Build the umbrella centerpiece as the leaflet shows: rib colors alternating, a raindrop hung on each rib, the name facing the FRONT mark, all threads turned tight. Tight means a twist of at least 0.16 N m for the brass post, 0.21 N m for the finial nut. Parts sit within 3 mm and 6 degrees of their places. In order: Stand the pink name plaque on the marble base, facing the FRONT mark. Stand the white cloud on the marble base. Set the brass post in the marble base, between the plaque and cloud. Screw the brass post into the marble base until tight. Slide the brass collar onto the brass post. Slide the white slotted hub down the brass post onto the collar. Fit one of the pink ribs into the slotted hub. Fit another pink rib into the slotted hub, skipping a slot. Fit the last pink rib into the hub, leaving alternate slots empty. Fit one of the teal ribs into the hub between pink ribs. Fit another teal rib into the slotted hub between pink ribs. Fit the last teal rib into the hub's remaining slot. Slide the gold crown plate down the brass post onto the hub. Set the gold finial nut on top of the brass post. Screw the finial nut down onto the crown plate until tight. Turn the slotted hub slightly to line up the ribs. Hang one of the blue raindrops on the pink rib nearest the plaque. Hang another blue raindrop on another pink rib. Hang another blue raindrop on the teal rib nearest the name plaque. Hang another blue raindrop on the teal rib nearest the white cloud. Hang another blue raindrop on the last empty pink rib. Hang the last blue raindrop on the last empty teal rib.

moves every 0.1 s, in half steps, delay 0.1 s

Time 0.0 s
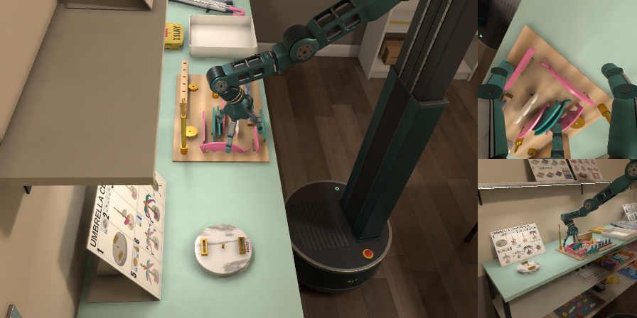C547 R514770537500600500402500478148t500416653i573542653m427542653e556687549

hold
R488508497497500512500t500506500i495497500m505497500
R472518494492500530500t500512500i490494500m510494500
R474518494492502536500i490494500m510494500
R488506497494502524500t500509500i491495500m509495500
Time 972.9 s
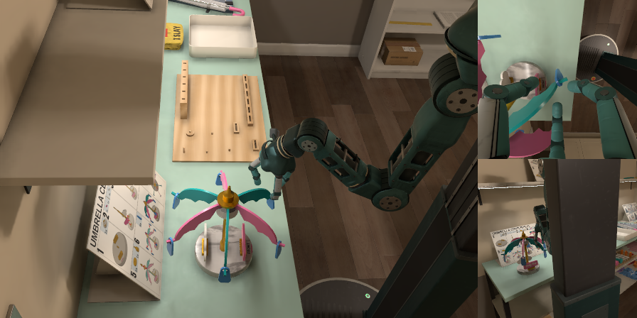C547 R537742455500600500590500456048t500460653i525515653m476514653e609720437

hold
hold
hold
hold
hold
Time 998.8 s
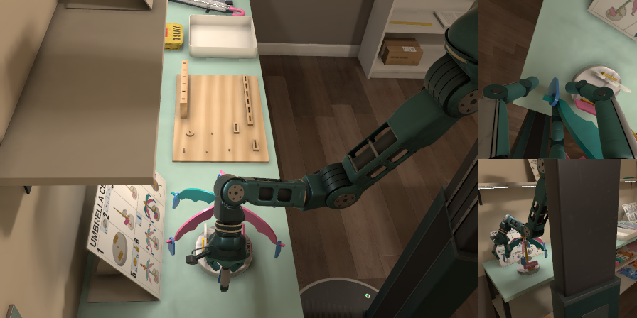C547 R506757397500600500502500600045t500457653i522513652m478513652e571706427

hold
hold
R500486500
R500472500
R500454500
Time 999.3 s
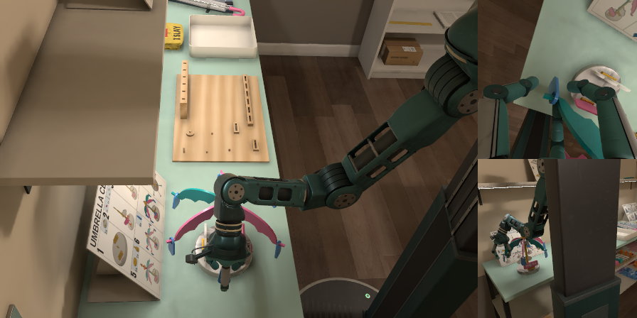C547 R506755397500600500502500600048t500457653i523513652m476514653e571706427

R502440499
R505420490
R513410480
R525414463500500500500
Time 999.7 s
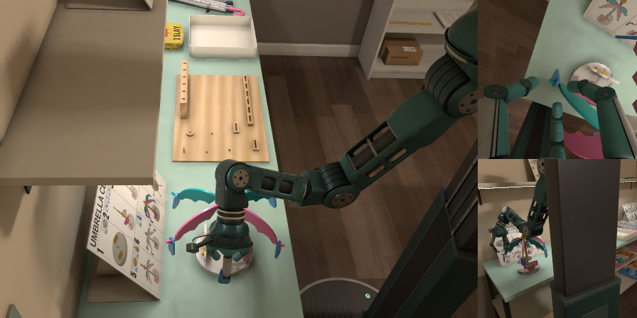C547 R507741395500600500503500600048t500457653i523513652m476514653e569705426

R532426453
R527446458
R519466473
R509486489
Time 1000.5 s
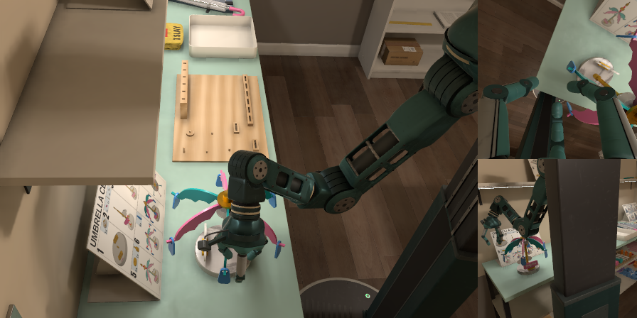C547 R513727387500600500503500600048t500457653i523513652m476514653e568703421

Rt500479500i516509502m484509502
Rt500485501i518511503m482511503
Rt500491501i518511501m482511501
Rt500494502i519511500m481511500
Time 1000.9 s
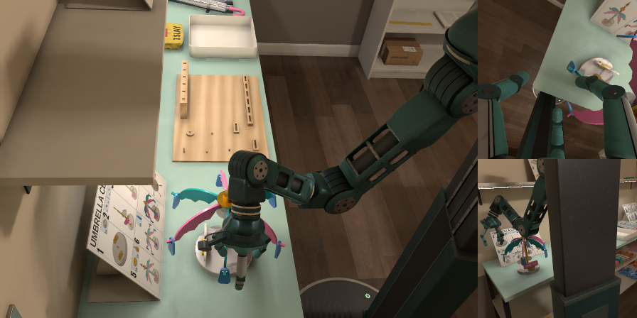C547 R513727386500600500503500600083t500440653i539522655m460523655e568703421

Rt500494501i518511498m482511498
Rt500493501i514508499m486508499
Rt500492500i510506499m490506499
Rt500492500i507504500m493504500
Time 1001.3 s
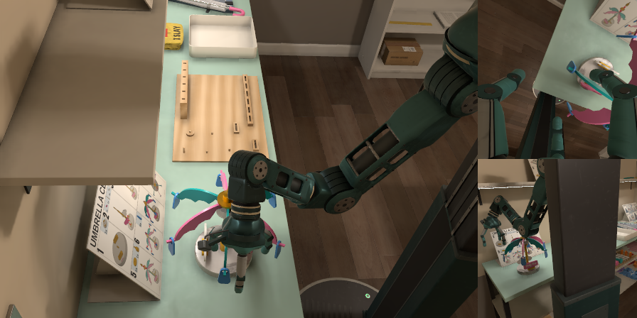C547 R513727386500600500503500600118t500433655i558534654m441534654e568703421

Rt500492500i506503500m493504500
Rt500492499i506503500m494504499
Rt500492499i506503500m493504499
Rt500492498i506503499m494504499
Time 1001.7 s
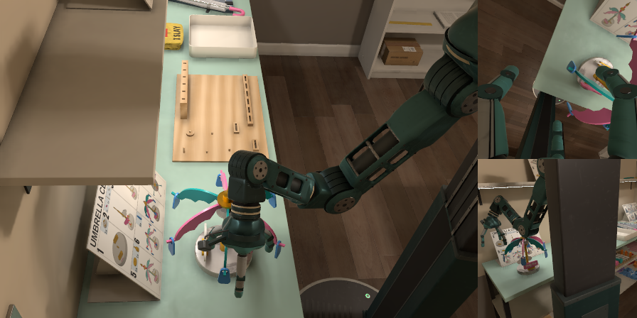C547 R513727386500600500503500600138t500422654i566538654m433539654e568703421

Rt500500499i497498499m504498499
Rt500515503i484491503m516491504
Rt500517504i481489504m519489505
Rt500517503i481489503m519489503
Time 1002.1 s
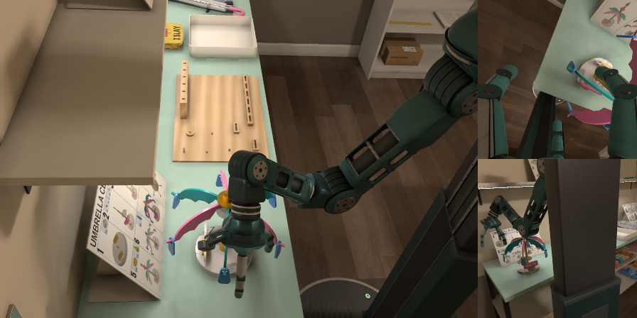C547 R513727386500600500503500600127t500426655i561535655m438536655e568703421

Rt500511501i481489501m519489501
Rt500508500i481489500m519489500
Rt500508499i481489498m519489498
Rt500508498i484491497m516491497
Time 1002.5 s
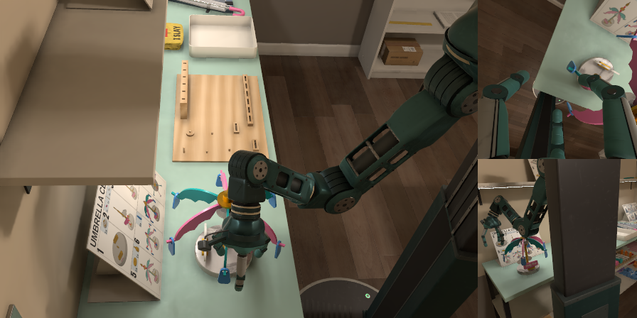C547 R513727386500600500503500600083t500441657i538522657m460523657e568703421

Rt500510498i489494497m512493497
Rt500512497i493496497m508495497
Rt500509497
Rt500506498
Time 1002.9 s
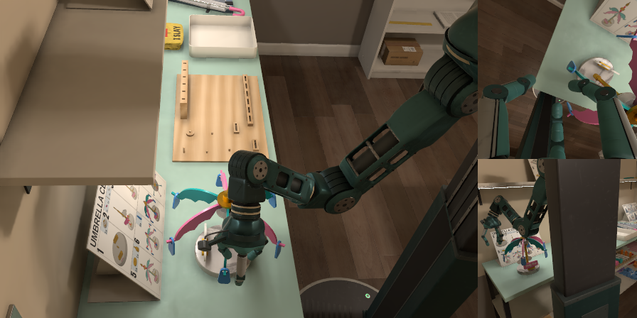C547 R513727386500600500503500600052t500454654i525514653m475514653e568703421

hold
R498500501
R494500508
R487502519
R479520529
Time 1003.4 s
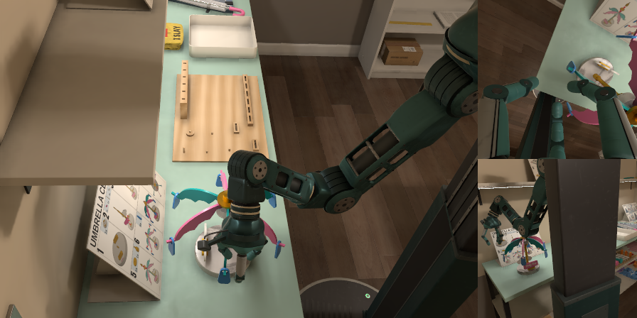C547 R513727387500600500503500600048t500457653i524514652m476514653e567703421

R473542537
R475562537
R481566533
R490554522
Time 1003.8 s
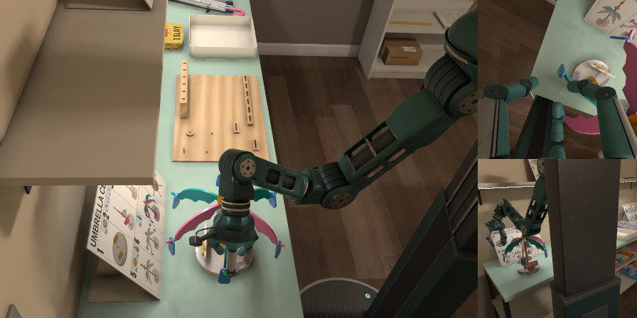C547 R508734393500600500503500600048t500457653i524514652m476514653e567703424

R495534512
R497514503
R498504501
hold
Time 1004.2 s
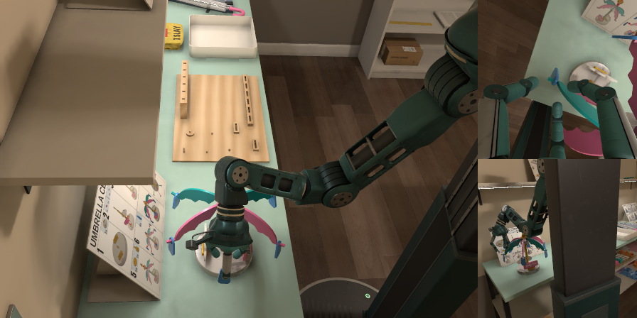C547 R506742397500600500503500600048t500457653i524514652m476514653e568704426

hold
R505506509
R509512516
R513514517
R514510512
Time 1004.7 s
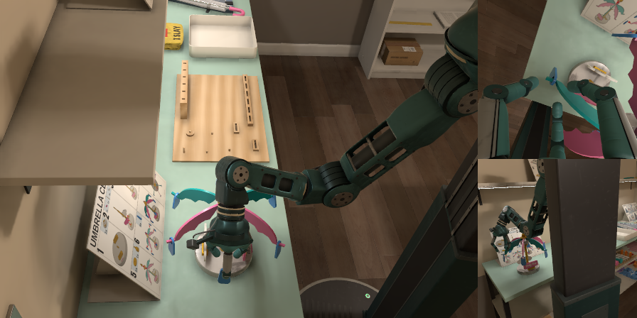C547 R507743398500600500503500600048t500457653i524514652m476514653e569705427

R512504507
R511502501
R508500500
R508500500
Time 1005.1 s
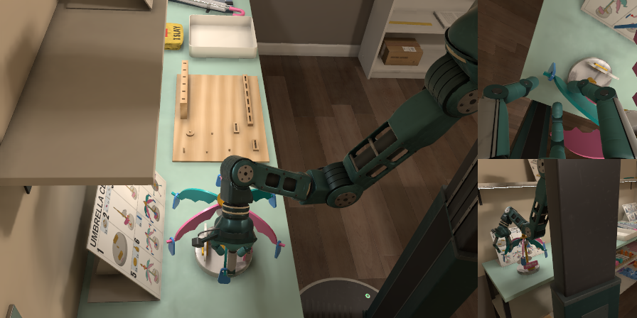C547 R509745400500600500503500600048t500457653i524514652m476514653e572707428

R508500500
R508500500
R506500500
R502500499
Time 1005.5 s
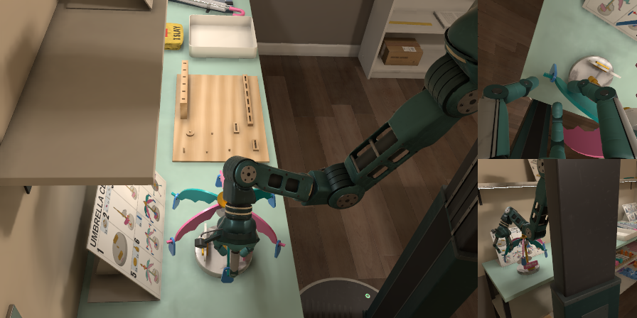C547 R511745400500600500503500600048t500457653i524514652m476514653e573708428

R496500499
R492500500
hold
R496500501
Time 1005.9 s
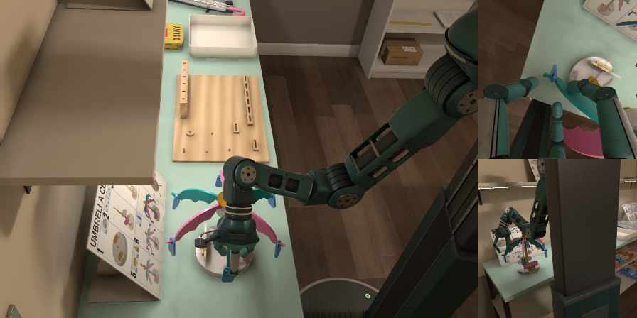C547 R510745400500600500502500600048t500457653i524514652m476514653e573707428

hold
hold
R500486500
R500468500
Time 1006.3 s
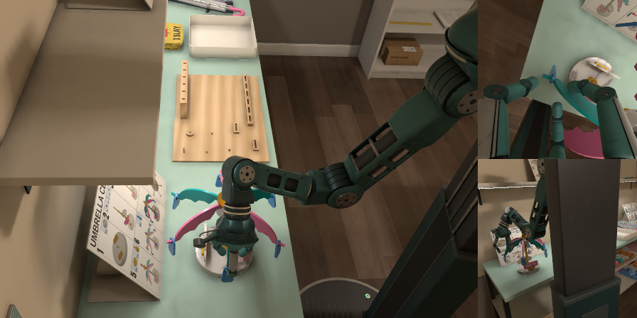C547 R510745400500600500503500600048t500457653i524514652m476514653e572707428

R493442498
R481428499500506500500
R443432498500522500500
R404448501500540500500
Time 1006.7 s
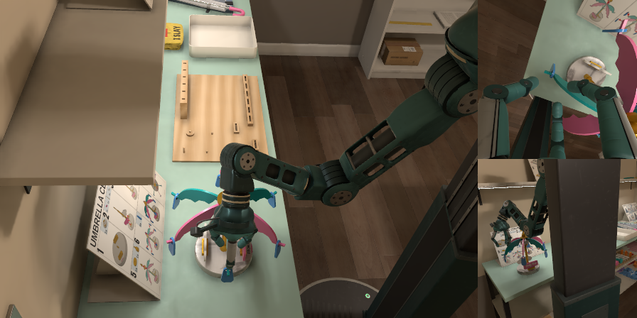C547 R507733400499600500506500600048t500457653i524514652m476514653e568704427

R378464509500556500500
R373480521500566500500
R387506540500578500500
R408532555501584502500
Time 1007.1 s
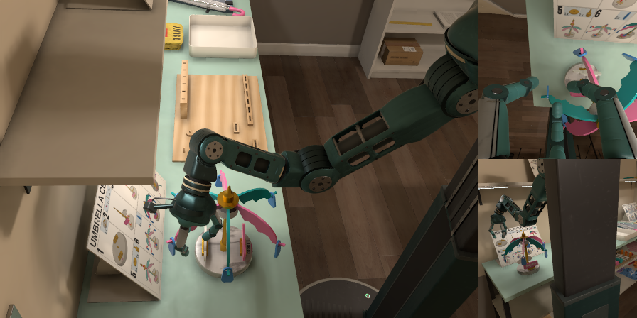C547 R483726402501600500545500590048t500457653i524514652m476514653e554692426

R442560563501582504500
R472574560501570504500
R497566545501548504500
R506546527501528504500
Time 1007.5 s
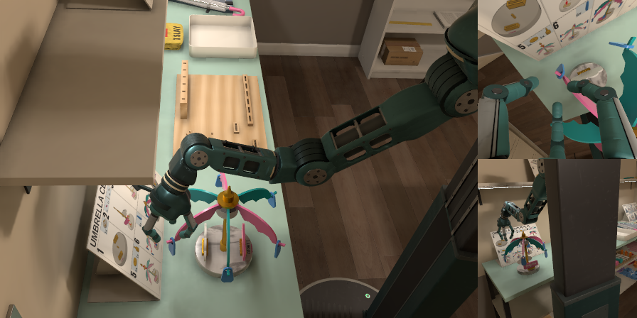C547 R473738414501600500584499555048t500457653i524514652m476514653e552689429

R507524510501512502500
hold
hold
hold
hold
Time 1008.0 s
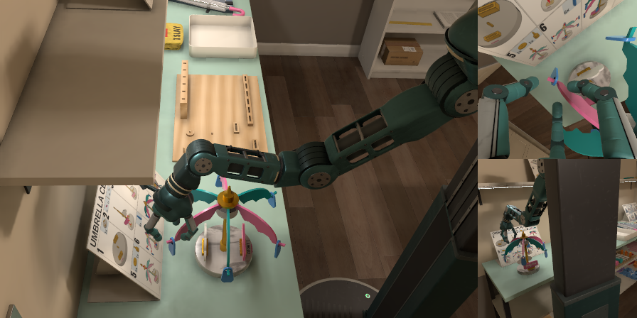C547 R474742416500600500588500548048t500457653i524514652m476514653e555693430

R509506502
R517512501
R520514498
R517510495
R510506493
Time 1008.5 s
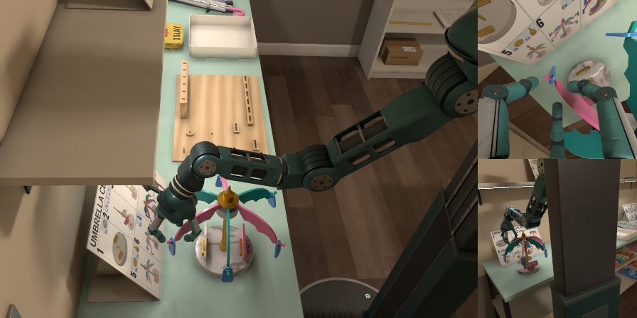C547 R476744416500600500588500548048t500457653i524514652m476514653e557695430

R506502492
R504500493
R504500493
R504500493
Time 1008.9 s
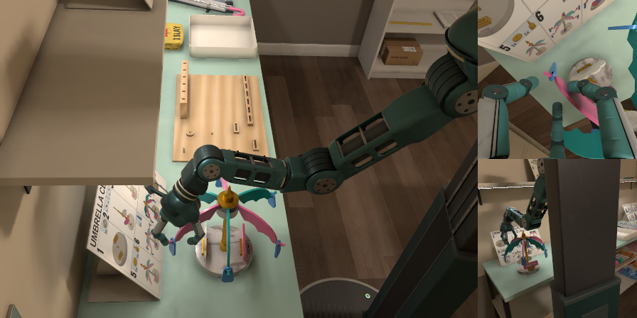C547 R478745414500600500588500548048t500457653i524514652m476514653e559697430

R504500493
R504500493
R504500493
hold
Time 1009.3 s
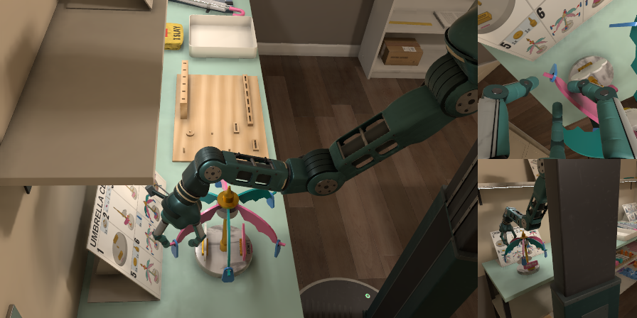C547 R479745413500600500588500548048t500457653i524514652m476514653e559697429

R500500500
R497498505
R496498507
R498500507
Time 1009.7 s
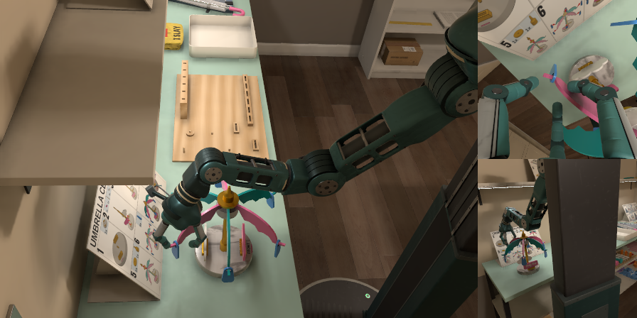C547 R479745413500600500588500548048t500457653i524514652m476514653e559697429

hold
hold
hold
R500484500
R500466500
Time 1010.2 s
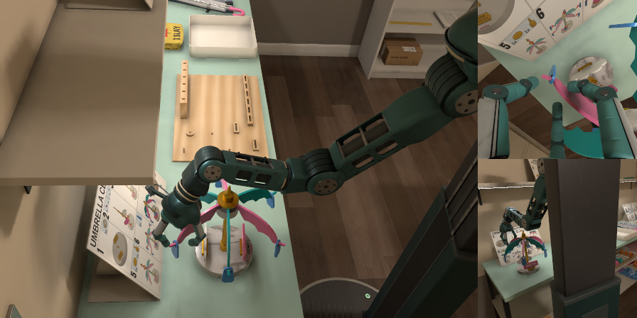C547 R479745414500600500588500548048t500457653i524514652m476514653e559697429

R502438501500502506500
R508418506498500515500
R523410520498500530500
R537410535498498542500
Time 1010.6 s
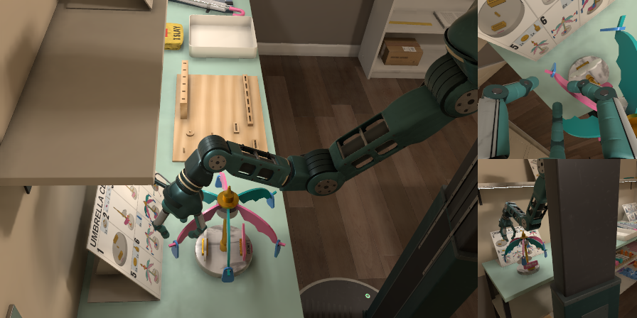C547 R479734414495600500588505547048t500457653i524514652m476514653e560698429

R552408547500498548500
R556402556504498547500
R559402564507500544500
R560408570510500541500
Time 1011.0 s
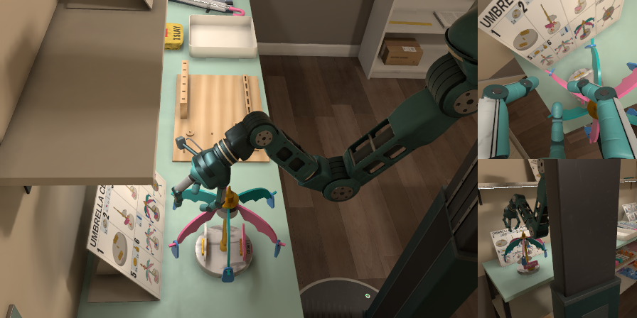C547 R487714423463593499581532549048t500457653i524514652m476514653e573708434

R563422579516500533500
R565442593522500525500
R557482600524500510500
R540536601522500489500
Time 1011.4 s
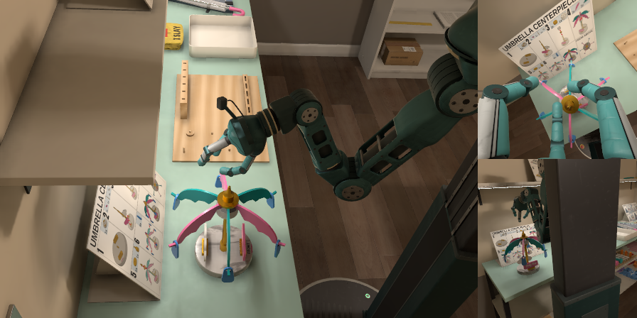C547 R499697439442581508571546553048t500457653i524514652m476514653e583713439

R522580594515498473500
R506604582506498463500
R492612571498498457500
R485616567493498454500
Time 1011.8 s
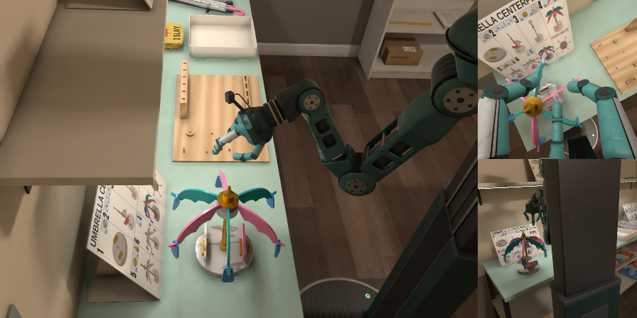C547 R506710458453587516576530558048t500457653i524514652m476514653e588714445

R484614559488496453500
R485608546484496453500
R488588531484496459500
R492564515486496469500
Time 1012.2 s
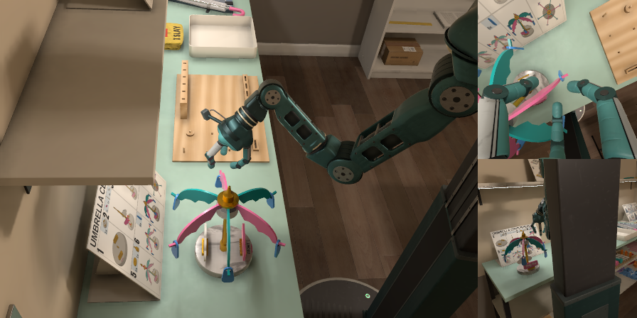C547 R503734469484598507581509559048t500457653i524514652m476514653e580710452

R497536503490498482500
R499514498495500491500
hold
R502498499
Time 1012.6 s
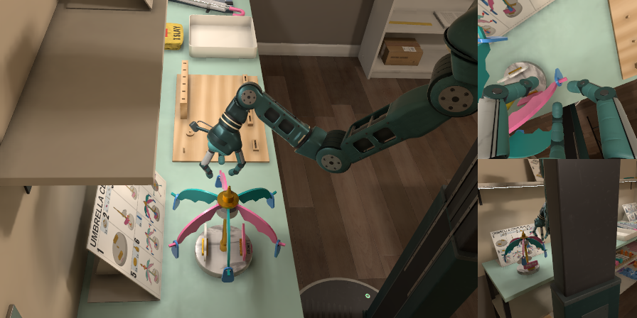C547 R503743471500600500580500559048t500457653i524514652m476514653e574706455

hold
hold
Rt500511500i510506500
Rt500515500i512507500
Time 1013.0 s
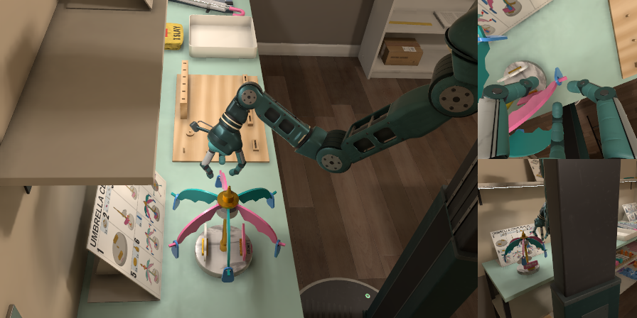C547 R503743471500600500580500559048t500457653i524514652m476514653e574706455

Ri512507500
hold
hold
hold
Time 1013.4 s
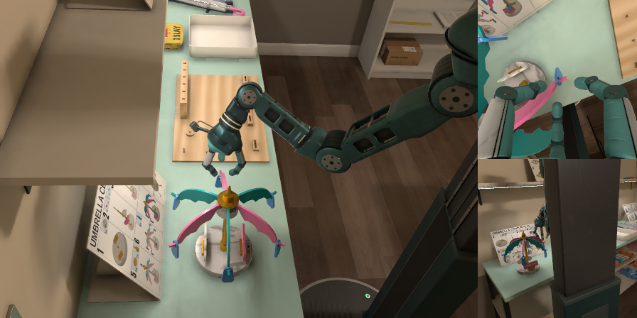C547 R503743471500600500580500559047t500472653i535520652m476514653e574706455

hold
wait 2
R504504493
R507510488
R508510485
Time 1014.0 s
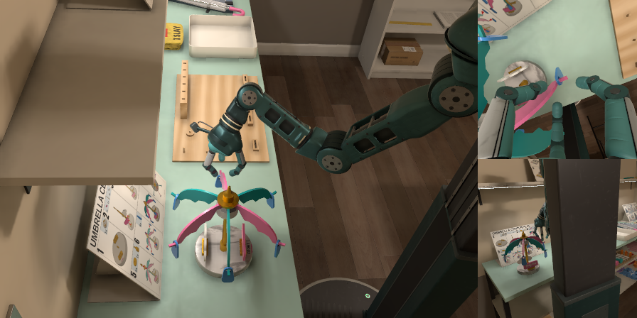C547 R503743470500600500580500559048t500472653i537521652m476514653e574706455

R509508489
R509504495
R508502500
R509500502
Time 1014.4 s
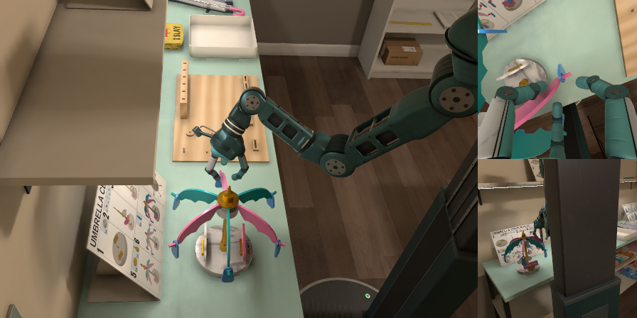C547 R505745469500600500580500559048t500472653i537521652m476514653e576708454

R508500500
R506500500
R506500500
R506500500t500501500
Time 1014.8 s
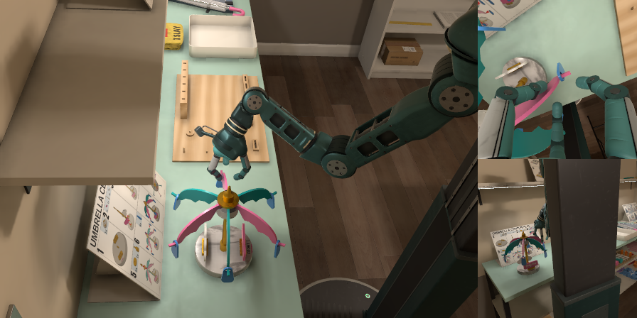C547 R506745469500600500580500559048t500472653i537521652m476514653e578708453

R506500500t500501499
R507500502t500501500
R507500502
hold
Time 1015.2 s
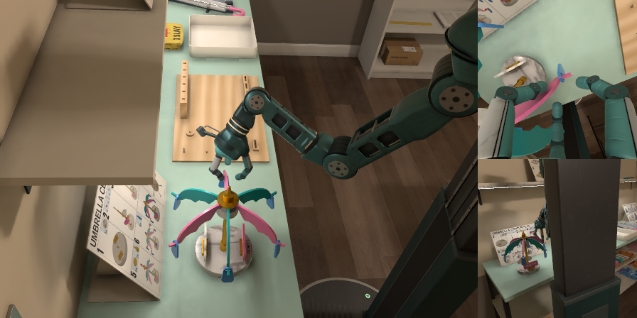C547 R508745469500600500580500559048t500473652i537521652m476514653e579709453

hold
R498500499t500501499
R493500498
hold
hold
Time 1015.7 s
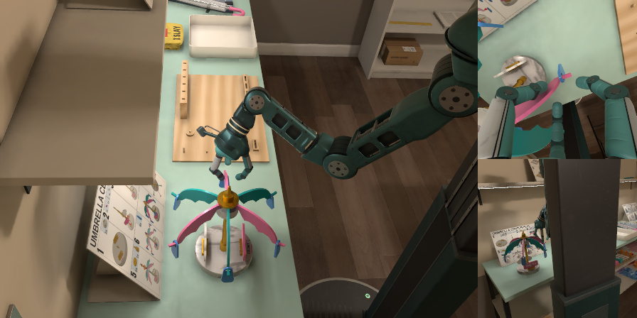C547 R508745469500600500580500559047t500473652i537521652m476514653e578709453

R498498501t500499500
hold
hold
R504500501
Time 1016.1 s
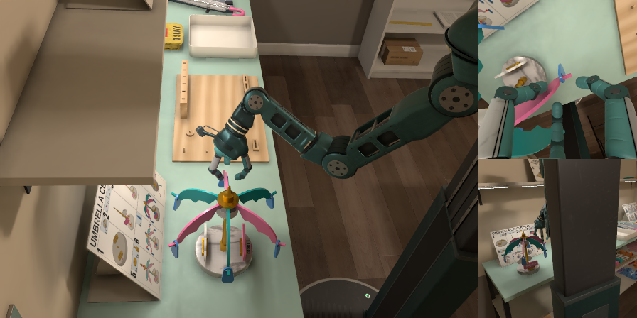C547 R507745469500600500580500559048t500473652i537521652m476514653e578708453

R506500500
R508500500
R508500500
R509500502t500501501
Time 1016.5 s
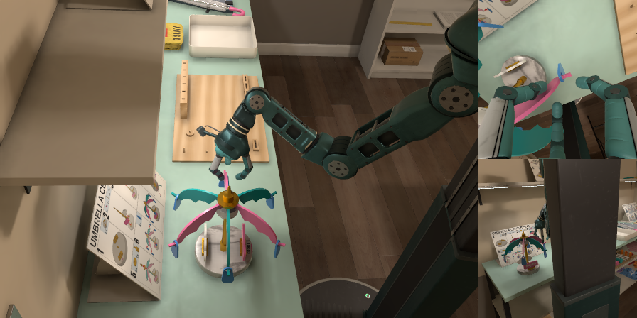C547 R508744469500600500580500559048t500472652i537521652m476514653e579709453

hold
R504502501t500502501
R502502499
R496500499t500501500
